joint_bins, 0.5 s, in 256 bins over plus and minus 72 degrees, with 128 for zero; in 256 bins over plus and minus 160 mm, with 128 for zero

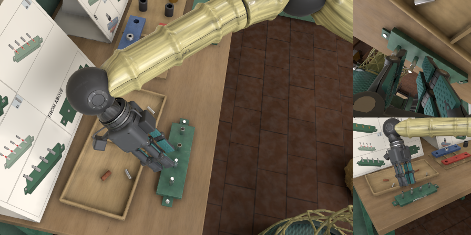R joints 97 6 78 72 130 105 34, 685 146 70, -59 -14 -80, 48 -85 -20, 30. Torso joints 561. Camera 555 418 755, 19 -47 -86, -86 -50 9

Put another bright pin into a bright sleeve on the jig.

116 131 148 123 121 127 59 68 128
